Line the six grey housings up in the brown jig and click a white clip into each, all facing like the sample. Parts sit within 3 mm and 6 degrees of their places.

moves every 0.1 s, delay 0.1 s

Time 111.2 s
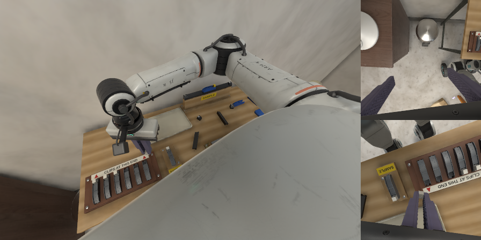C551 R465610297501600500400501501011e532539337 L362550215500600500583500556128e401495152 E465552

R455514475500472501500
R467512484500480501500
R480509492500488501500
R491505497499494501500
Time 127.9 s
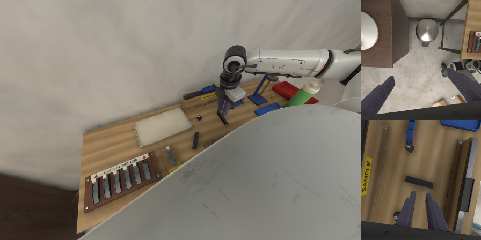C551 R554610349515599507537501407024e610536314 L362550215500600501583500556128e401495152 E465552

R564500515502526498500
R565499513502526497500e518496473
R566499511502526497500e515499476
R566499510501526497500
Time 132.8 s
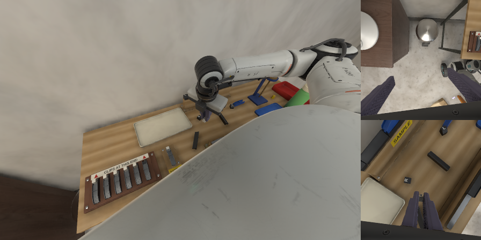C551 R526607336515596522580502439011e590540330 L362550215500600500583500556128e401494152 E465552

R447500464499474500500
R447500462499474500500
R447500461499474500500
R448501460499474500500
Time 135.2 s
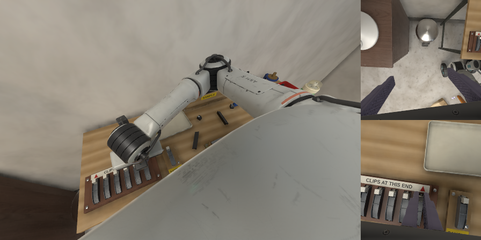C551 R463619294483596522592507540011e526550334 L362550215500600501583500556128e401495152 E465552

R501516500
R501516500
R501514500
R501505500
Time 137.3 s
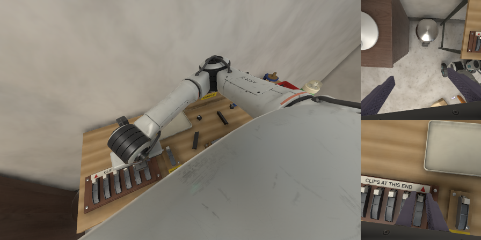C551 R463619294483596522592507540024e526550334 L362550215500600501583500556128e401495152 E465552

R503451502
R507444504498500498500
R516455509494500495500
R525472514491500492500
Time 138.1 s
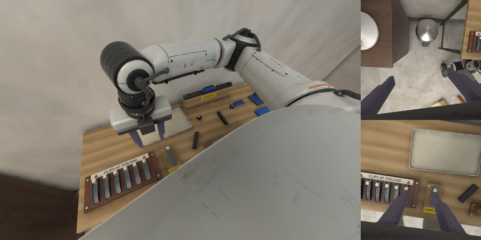C551 R477592301495600505592503539060e542537340 L362549215500600501583500556128e401495152 E465552

R507501504
hold
hold
hold
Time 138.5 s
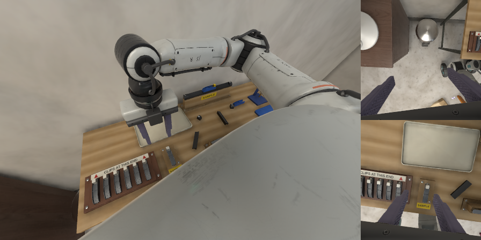C551 R481592304500600499592501539060e546538340 L362549215500600501583500556128e401495152 E465552

hold
hold
hold
hold
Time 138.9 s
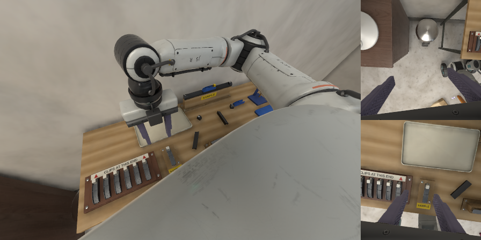C551 R481592303500600499592501539060e546538340 L362549215500600501583500556128e401494152 E465552

hold
hold
hold
hold
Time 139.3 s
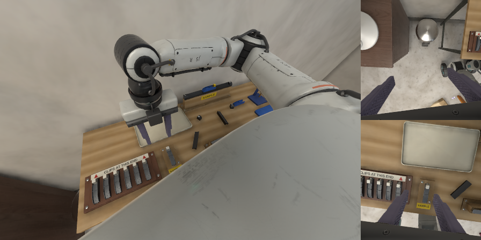C551 R481592303500600500592501539060e546538340 L362549215500600501583500556128e401494152 E465552

done
